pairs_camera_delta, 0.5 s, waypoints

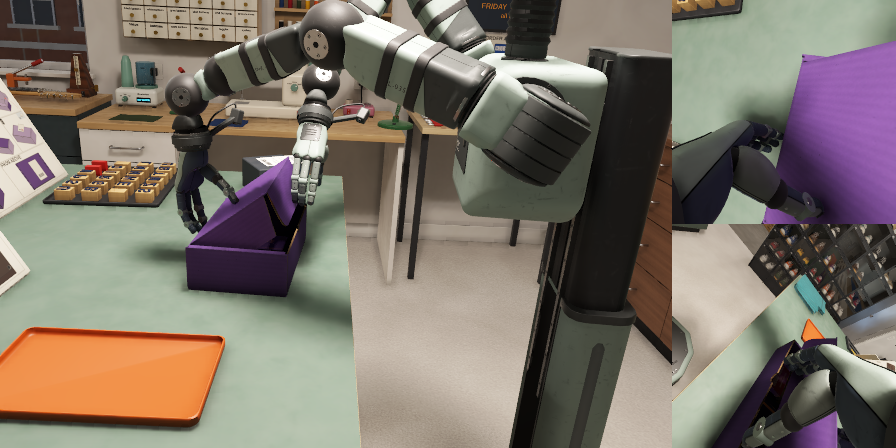R -41 -61 1030, -7 92 39, -14 38 -91, 81, tips 13 -11 103, 17 89 104, 3 89 105, -9 92 102. L -204 -21 990, 54 84 -4, 67 -46 -58, 81, tips 14 7 104, 18 -89 104, 3 -89 105, -11 -90 102. Base. Camera 442, 5 -93 -36

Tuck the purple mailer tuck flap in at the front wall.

R: position x=-15 y=+6 z=+4 rotation rx=+1.0 ry=-1.5 rz=+4.7 thumb thumb_x=+0 thumb_y=+0 thumb_z=+0 index index_x=+0 index_y=+0 index_z=+0 middle middle_x=+0 middle_y=+0 middle_z=+0 ring ring_x=-2 ring_y=-2 ring_z=+0 | L: position x=+0 y=+0 z=+0 thumb thumb_x=+0 thumb_y=-1 thumb_z=+0 index index_x=+0 index_y=+0 index_z=+0 middle middle_x=+0 middle_y=+0 middle_z=+0 ring ring_x=+0 ring_y=+0 ring_z=+0 | base forward=+0 left=+0 turn_left=+0.0
